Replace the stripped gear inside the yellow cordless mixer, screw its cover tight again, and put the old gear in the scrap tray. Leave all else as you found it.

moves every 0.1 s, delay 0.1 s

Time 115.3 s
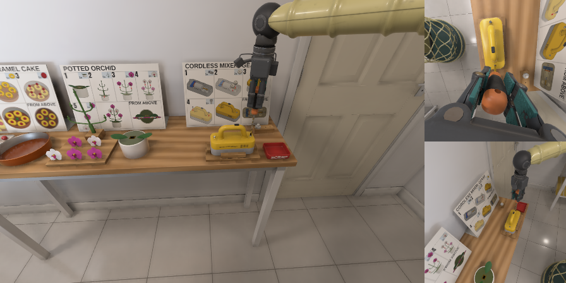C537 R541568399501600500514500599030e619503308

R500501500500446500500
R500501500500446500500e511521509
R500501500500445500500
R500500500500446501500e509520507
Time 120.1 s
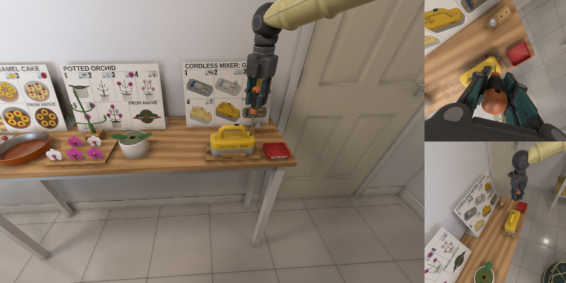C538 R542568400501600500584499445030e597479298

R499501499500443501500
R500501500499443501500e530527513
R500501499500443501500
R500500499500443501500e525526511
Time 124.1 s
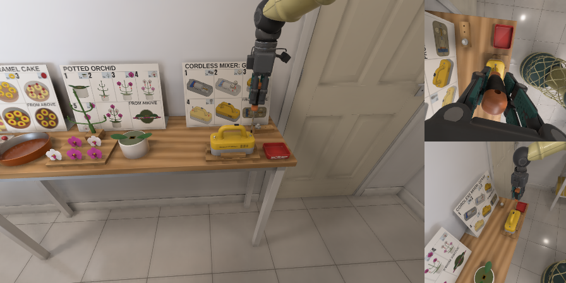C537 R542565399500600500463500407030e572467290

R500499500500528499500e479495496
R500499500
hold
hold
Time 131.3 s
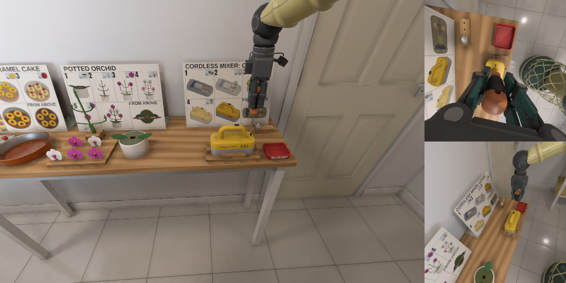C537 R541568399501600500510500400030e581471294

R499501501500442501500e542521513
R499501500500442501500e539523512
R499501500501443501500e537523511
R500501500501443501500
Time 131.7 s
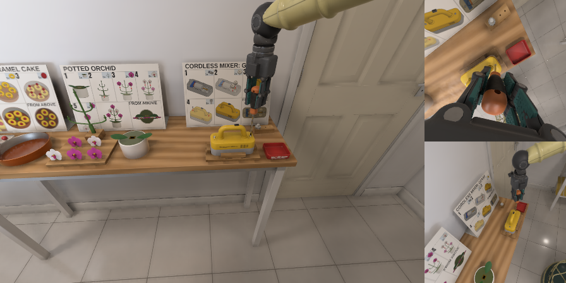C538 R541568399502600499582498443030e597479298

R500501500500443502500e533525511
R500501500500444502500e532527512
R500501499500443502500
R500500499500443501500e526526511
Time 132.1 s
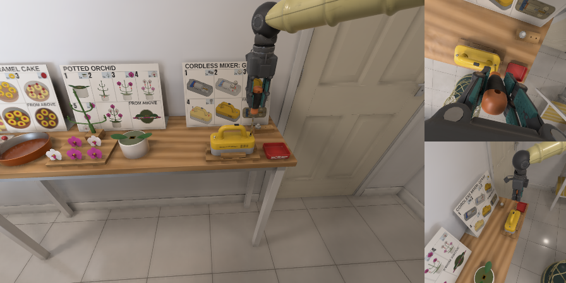C538 R541568399501600500597499524030e608489303

R499500499500443501500
R500501500500443501500e521526511
R500500500500445501500
R500500500500446501500e517523509
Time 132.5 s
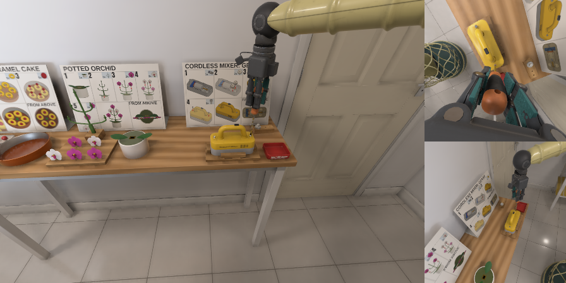C538 R541568399501600500547499588030e617499307

R500500500500446501500
R500500499500446501500e513522509
R500500499500446501500
R500500500500446500500e510521509
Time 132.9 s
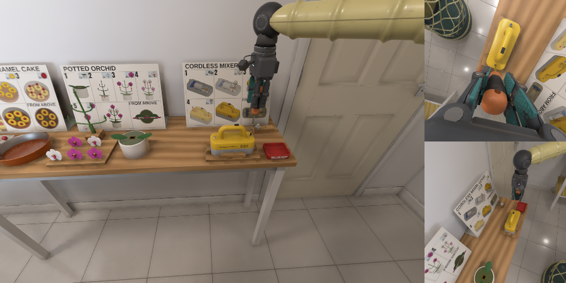C538 R541568399501600500468500595030e622508310

R500500500500446500500
R500500500500445500500e509521508
R500500499500446500500
R500500500500446500500e506519508
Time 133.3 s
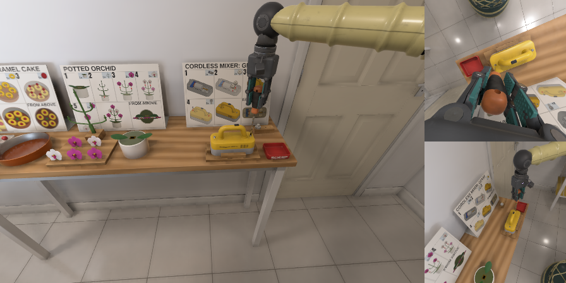C538 R541568399501600501406500533030e626516313

R499496500499458500500
R500489500499479500500
R500487499500507500500
R499492499500534500500e496488495
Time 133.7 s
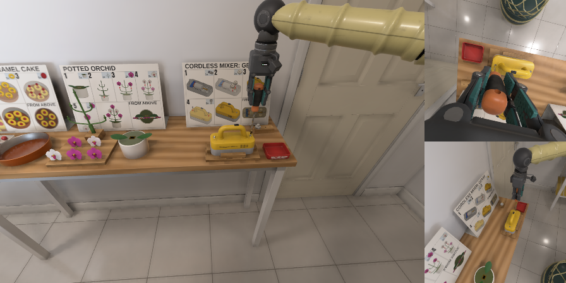C538 R542565399500600500401501511030e626518314

R499498499500549500500e495486494
R499500500500554500500
R499500499500554500500e493481492
R498498499500554500500
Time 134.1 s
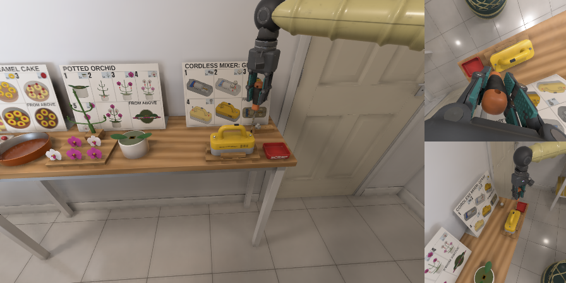C537 R541565399501600500444500583030e623511312

R499499500499555501500e492481491
R500499501500555501500e491482492
R500500500500555500500
R499499499500554500500e487479491
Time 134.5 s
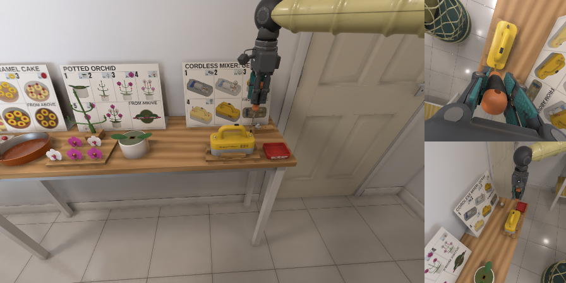C538 R541565399500600500513500599030e619502308

R498499500499554500500
R499499501499555500500e485480491
R499499501500556500500
R500499500500557500500e482477489
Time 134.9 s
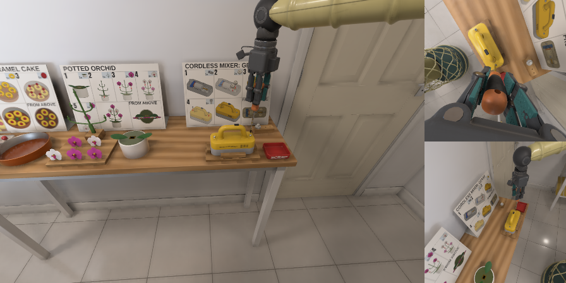C538 R541564399500600500582500558030e612493304

R499499499500557500500
R500500500499557500500e478477489
R499500500499559500500e475478489
R500499501500560500500
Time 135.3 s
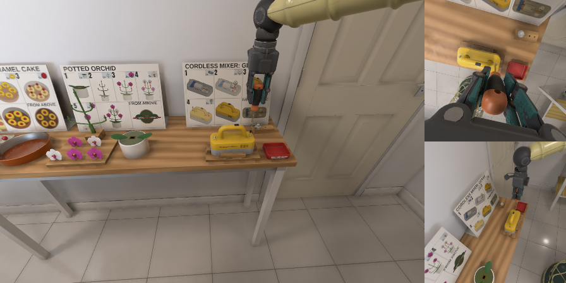C538 R541565399500600499597500475030e603483299

R500499500500560499500e469476487
R499498499500560500500
R500500500500559500500e464479488
R500500500500559500500
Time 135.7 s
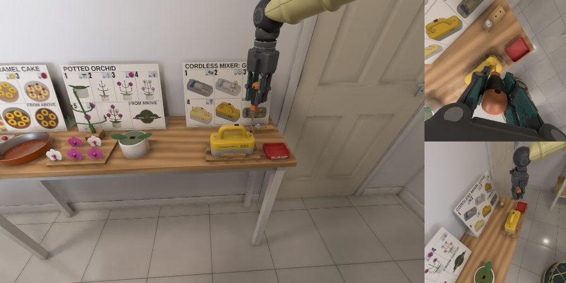C537 R541565399500600500531500405030e588473294

R500499500499560500500e459482489
R500499500500551500500
R500500500500527500500
R500500500500508500500
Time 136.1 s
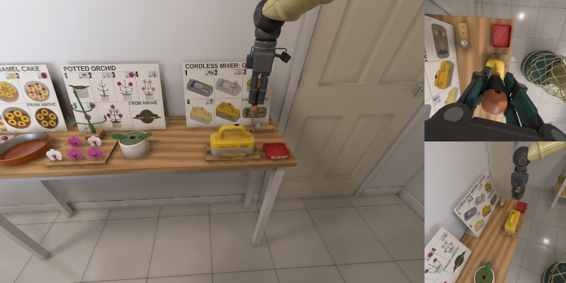C537 R541564399500600500473500404030e574467291

hold
hold
R500503499
R501506499
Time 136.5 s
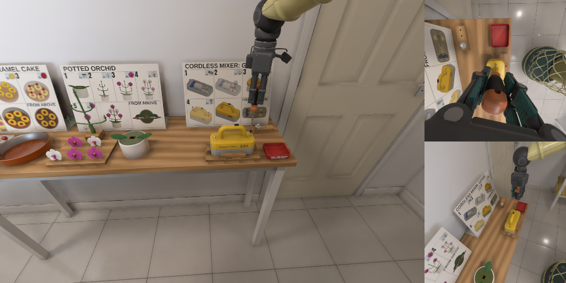C537 R542566399500600500473500404030e574467291

R501509500
R500508500500496500500e505503504
R499505500500476500500e520508506
R499501500500455500500e535514509
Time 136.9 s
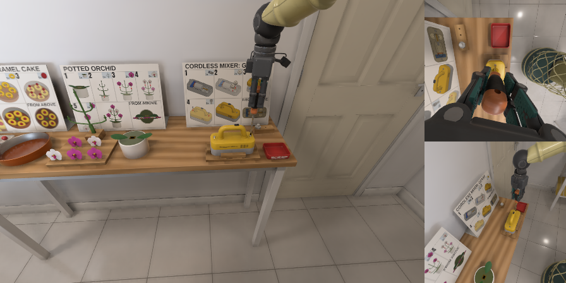C537 R542568399501600500496500400030e577469293

R501501500500445500500
R501501501500443501500e542521512
R499501500500443500500
R499501500500443500500e536523513
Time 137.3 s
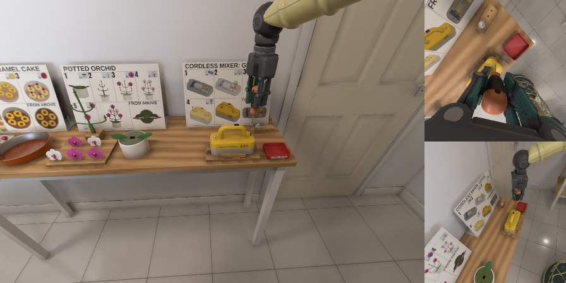C538 R541568399501600500564499424030e592476297

R499501500500442501500
R500501500500442501500e534526512
R500500500500443501500
R500500500500443501500e528526511
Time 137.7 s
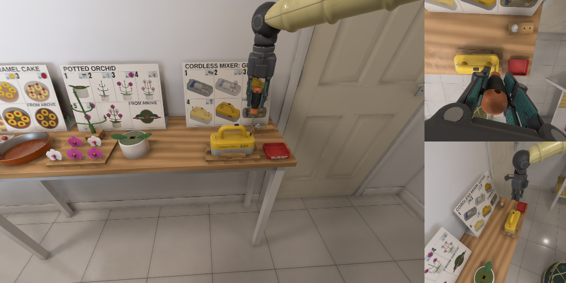C538 R541568399502600500600498498030e605486301

R500500499500443501500
R500500499500443501500e524526511
R500500499500443501500
R500500500500443501500e519525511
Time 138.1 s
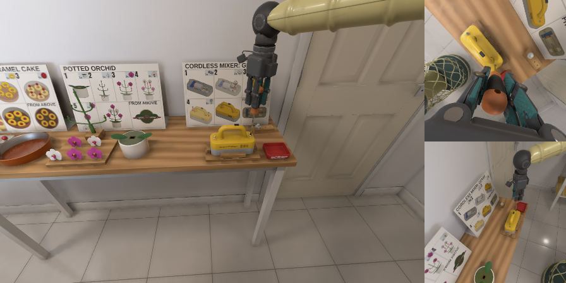C538 R541568399501600500567499574030e615496306

R500500500500444500500
R501500499500445500500e514522509
R501500499500446501500
R501500500500446501500e512522509
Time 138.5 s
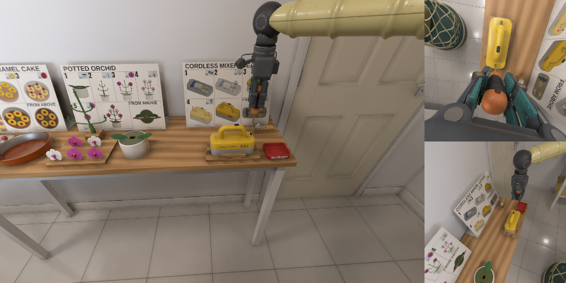C538 R542568399501600500490500600030e621506309

R500500500500446500500
R499500500500446500500e508520509
R499500500500446500500
R500500500500445500500e507520508
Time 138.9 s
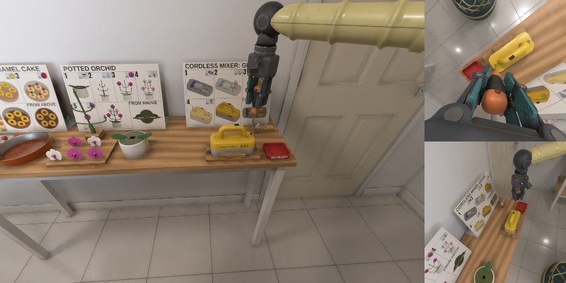C538 R541568399501600500416500553030e625514313

R500500500500446500500
R500500499500446500500e506518507
R500496499500458500500
R500489499500479500500
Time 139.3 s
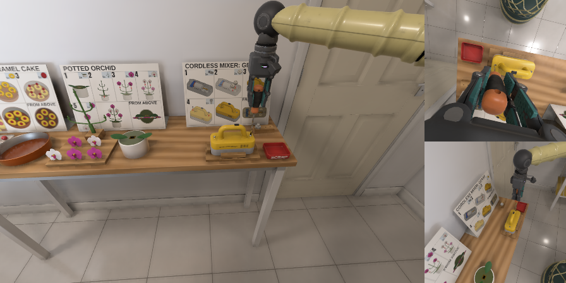C538 R541567399500600500401500489030e627520315

R500487499499506500500
R499492499499532500500e496489496
R499498500500548500500e496487495
R499500500500553500500
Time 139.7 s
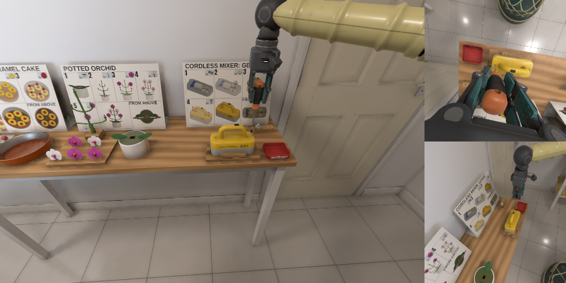C538 R542564399500600500404500529030e626516314

R499499499500554500500e494482492
R498499499500554500500
R499500500500554500500e492482493
R499499500499554500500
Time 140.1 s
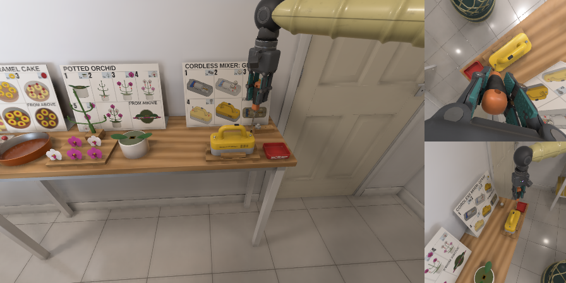C538 R541564399500600500454500589030e623508310

R499499500499554500500e490481492
R499499501500554500500
R499499501500555500500e488480491
R500499500500556500500
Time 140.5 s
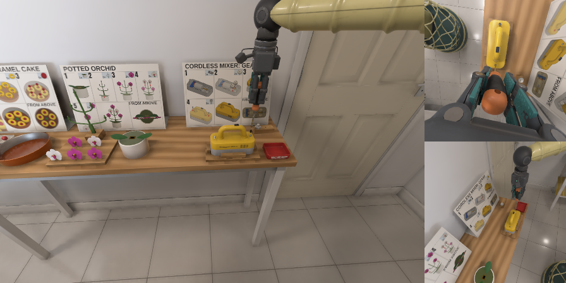C538 R541564399500600500534500594030e618500307

R500499500500556500500e485479490
R499499500500556500500
R499499500499557500500e482478490
R500499500499557500500
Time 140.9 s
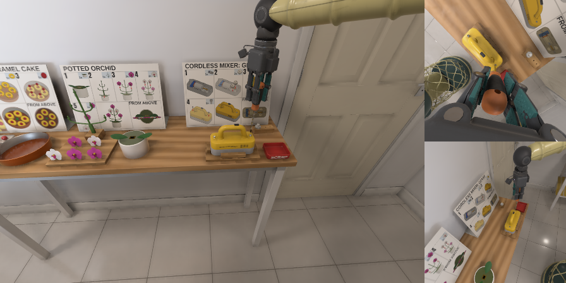C538 R541564399500600500593500537030e610490303

R501500500500557500500e478477489
R500499500500557500500
R499499500500558500500e472477488
R499499500500559500500
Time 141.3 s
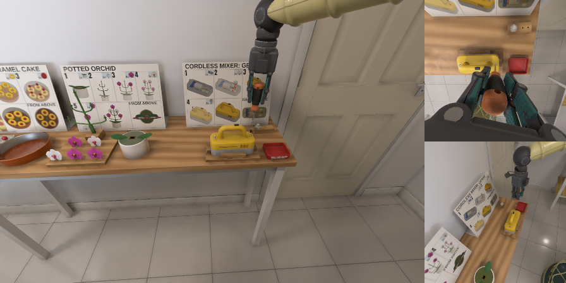C537 R541564399500600500589500454030e599480298

R500500500500560500500e466478488
R500499500499560500500
R500499499499559500500e461480489
R500499499500554499500e464483489
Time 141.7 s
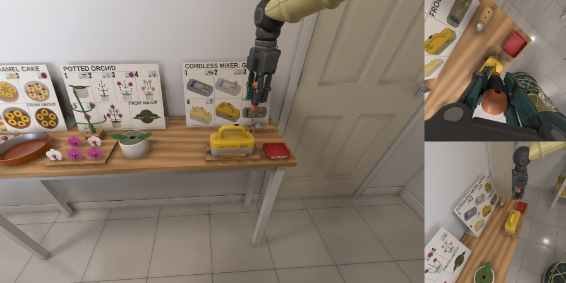C538 R542564399500600499509499400030e584471293

R500499500500533499500
R500500500500511500500
hold
hold
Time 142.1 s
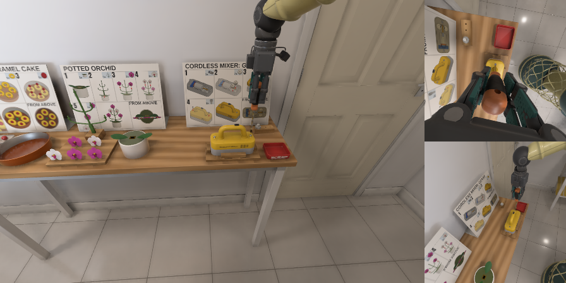C538 R542564399500600500490500400030e578469292

R499502499
R500506499
R501509500
R500508500500496500500
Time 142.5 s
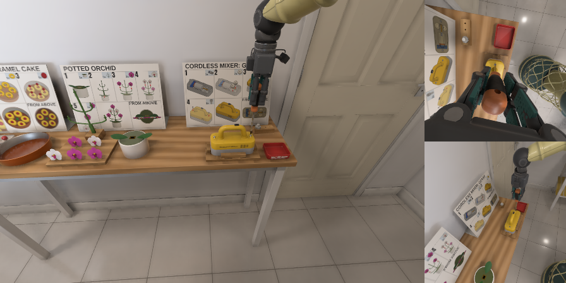C538 R542567399500600500490500400030e578469292

R499505500500477500500
R499501500500456500500e532514509
R500501500500445500500
R501501500500443501500e540522512
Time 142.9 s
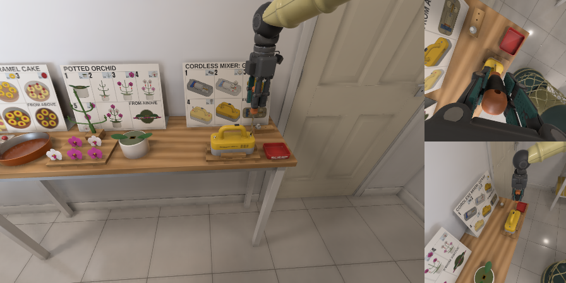C538 R541568399501600500553499415030e588474295

R499501500500443501500
R499501500500443501500e535525513
R499501500500443501500
R500500500500442501500e531526513
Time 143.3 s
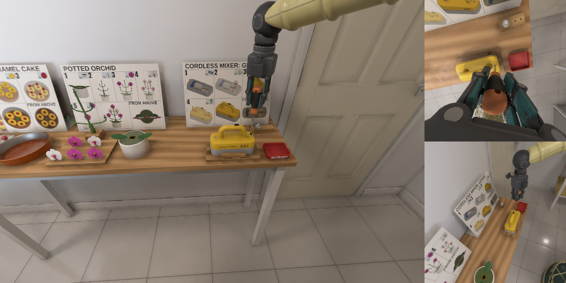C538 R541568399501600500599499484030e602483300

R500500499500443501500
R500501499500443501500e526526512
R499500499500443501500
R499500500500443500500e520526512
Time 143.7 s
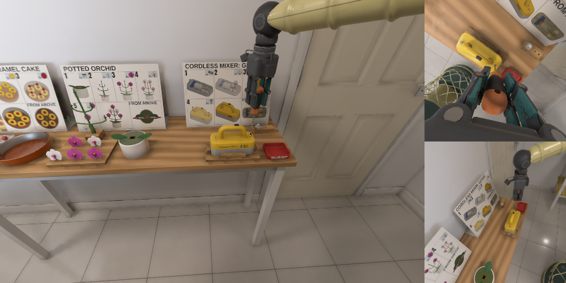C538 R541568399501600500577499564030e613493304

R500500499500444500500
R500500499500445501500e517524510
R500500499500446501500
R500500500500446500500e512522510
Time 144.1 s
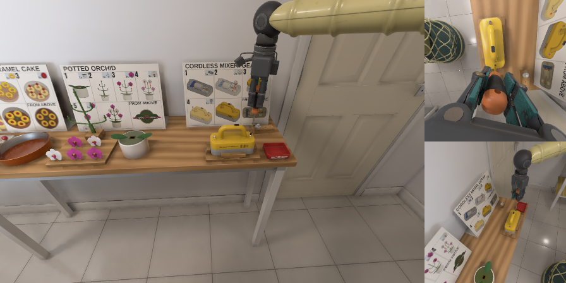C538 R541568399501600501515499599030e619503308

R500500500500446500500
R500501500500446500500e510521509
R500500499500446500500
R500500500500446500500e509520508
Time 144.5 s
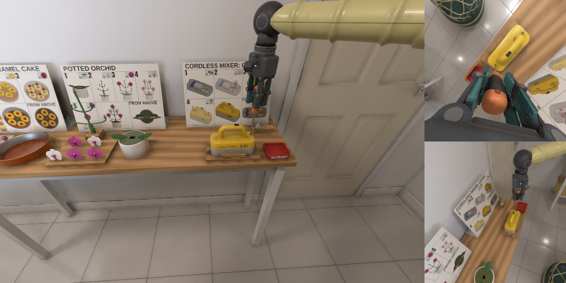C538 R541568399501600501431500572030e624511311

R500500500499446500500
R500500500499446500500e506519508
R500500499500446500500
R500500499500446500500e505517507
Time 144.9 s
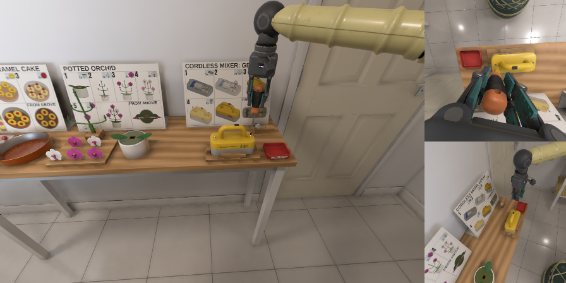C538 R541568399500600501400500500030e627519314

R500497499499456500500
R500490499499477500500
R500487499499503500500e498495499
R499491499500530500500e497490496
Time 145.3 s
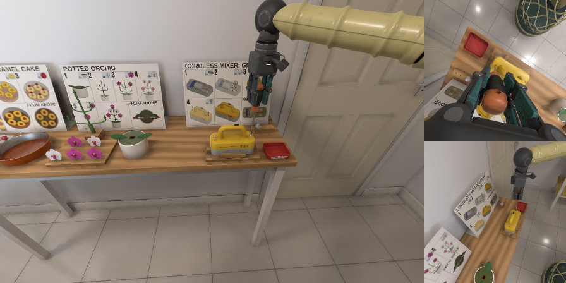C537 R542565399500600500403500475030e627521316

R499497500500546500500e496486494
R499499500500553500500
R499499500499554500500e494482493
R499499500500554500500
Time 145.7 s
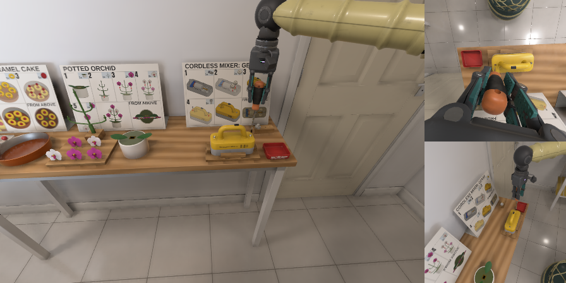C537 R542564399500600499417500556030e625514313

R499500500500554500500e493483492
R499499499500555500500
R499499500499555500500e491482492
R499499500499554500500
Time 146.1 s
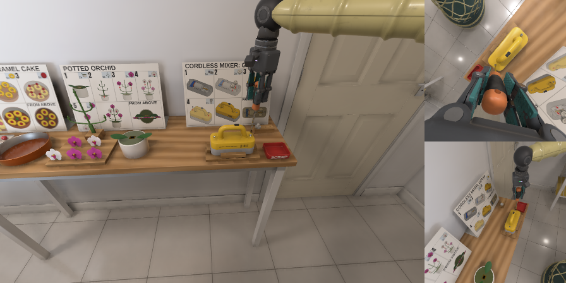C537 R541564399500600500474500597030e621506309

R499500500500554500500e489481492
R499499500500555500500
R499499500500555500500e487480491
R500499501499554500500
